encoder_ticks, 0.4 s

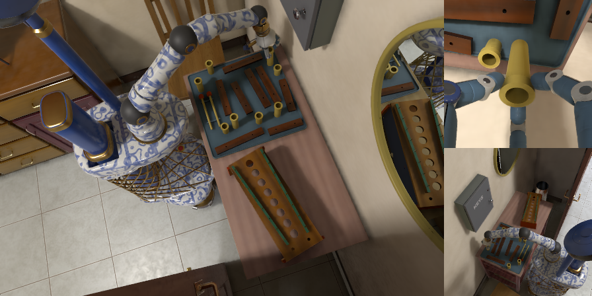R joints -18 49 -1 68 -3 52 -50, 672 175 144, 22 0 -98, 34 94 7, 31, tips 0 -25 146, 20 12 146, -20 12 145. Torso joints 548. Base. Camera 345 -636 1400, -1 33 -94, 95 -29 -11
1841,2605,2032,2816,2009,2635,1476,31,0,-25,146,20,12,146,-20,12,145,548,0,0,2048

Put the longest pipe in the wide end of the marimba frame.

1870,2406,2026,3099,2010,2564,1473,17,0,-16,142,10,5,141,-9,6,140,548,0,0,2048
